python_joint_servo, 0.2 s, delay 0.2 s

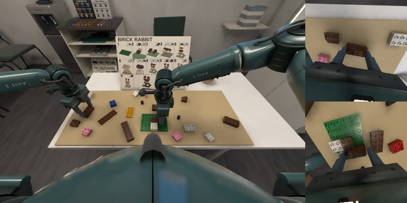R joints 101 17 -118 104 -85 64 -6, 400 -40 776, 0 0 -100, 100 -2 0, 65. L joints 97 63 -115 102 -91 71 -64, 441 339 770, 0 0 -100, 98 -20 0, 57. Torso joints 290. Base. Head 0 49. Camera 107 0 1215, 66 0 -75, 0 -100 0
right.servo_j([1.768, 0.305, -2.057, 1.819, -1.481, 1.118, -0.106])
right.gripper.move(0.065)
left.servo_j([1.689, 1.106, -2.000, 1.779, -1.583, 1.245, -1.112])
left.gripper.move(0.057)
torso.move(0.290)
base.move(0.000, 0.000, 0.000)
head.move(0.001, 0.855)

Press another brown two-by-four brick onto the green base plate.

right.servo_j([1.793, 0.331, -2.045, 1.851, -1.460, 1.135, -0.087])
right.gripper.move(0.066)
left.servo_j([1.719, 1.111, -1.982, 1.803, -1.569, 1.286, -1.097])
left.gripper.move(0.047)
head.move(0.000, 0.855)
